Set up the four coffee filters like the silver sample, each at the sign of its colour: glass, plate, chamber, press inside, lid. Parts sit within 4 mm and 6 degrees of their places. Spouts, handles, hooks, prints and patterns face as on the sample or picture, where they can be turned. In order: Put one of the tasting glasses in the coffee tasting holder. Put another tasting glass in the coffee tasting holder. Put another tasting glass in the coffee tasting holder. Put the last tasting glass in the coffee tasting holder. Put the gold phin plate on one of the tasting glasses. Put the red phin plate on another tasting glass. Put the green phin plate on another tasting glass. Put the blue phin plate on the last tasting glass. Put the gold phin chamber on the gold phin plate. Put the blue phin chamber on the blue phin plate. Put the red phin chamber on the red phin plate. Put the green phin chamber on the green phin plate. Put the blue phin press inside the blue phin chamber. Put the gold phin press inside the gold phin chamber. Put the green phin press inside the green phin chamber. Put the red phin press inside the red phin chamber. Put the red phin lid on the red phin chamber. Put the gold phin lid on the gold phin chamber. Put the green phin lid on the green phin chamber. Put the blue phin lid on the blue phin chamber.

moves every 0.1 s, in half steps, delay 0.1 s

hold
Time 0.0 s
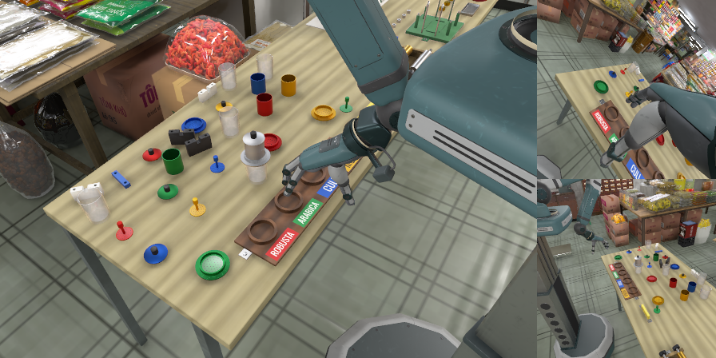C546 R518644378500600500405500530096t515488623i524605624m506606625e506514385

hold
Ri501500500
Ri502500500m501500500
Rm502500500
Rm502500500
hold
Ri501500500
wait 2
B500500502
B500500508
B500500518
B500500528
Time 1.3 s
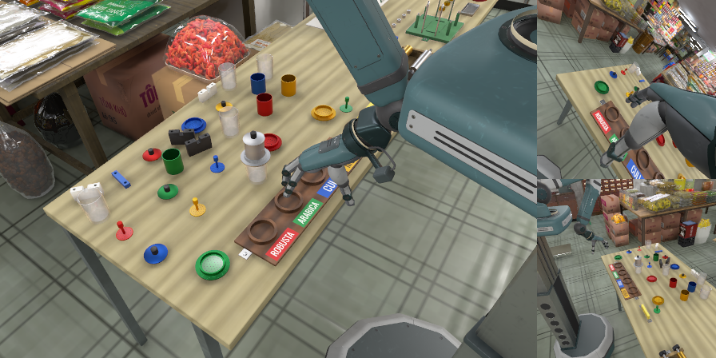C546 R518644376500600500404500528096t515488623i524605624m506606625e506514384

B500500536
B500500544
B500500551
B500500559
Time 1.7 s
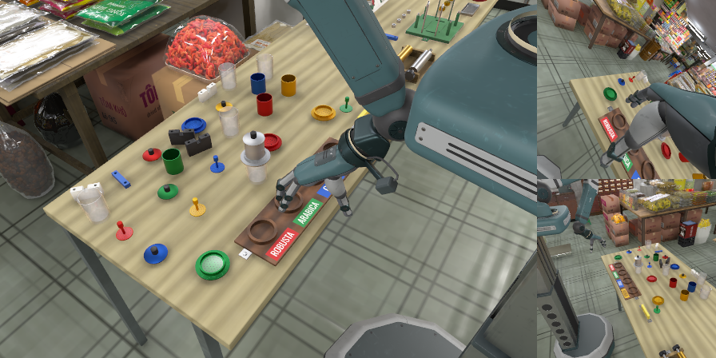C546 R515644367500600500401500516096t515488623i524605624m506606625e502514373

R499500497 B500500565
B500500571
B500500576
B500500580
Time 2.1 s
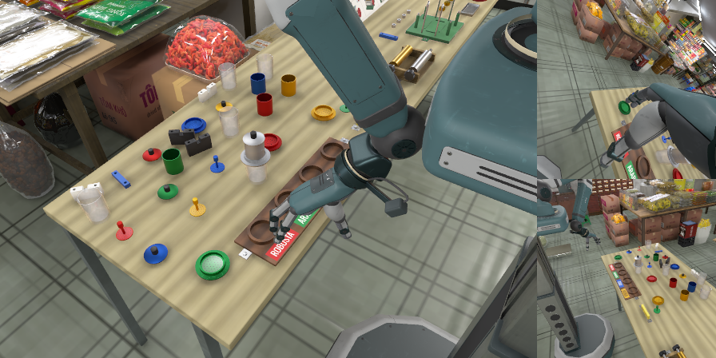C546 R513644350500600499400500496096t515488623i524605624m506606625e499514354

B500500583
B500500586
B500500587
B500500587
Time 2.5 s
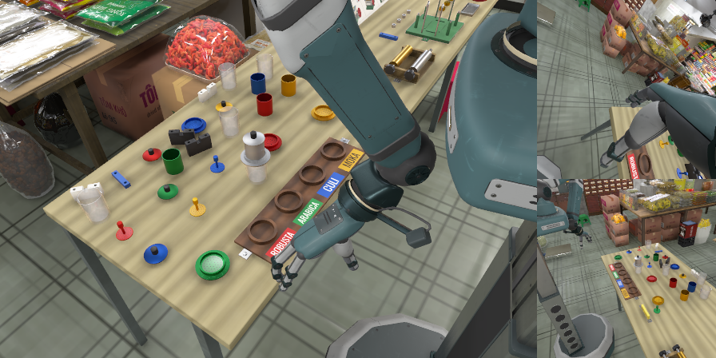C546 R515644331500600500404500472096t515488623i524605624m506606625e501514331

B500500587
B500500586
B500500583
B500500580
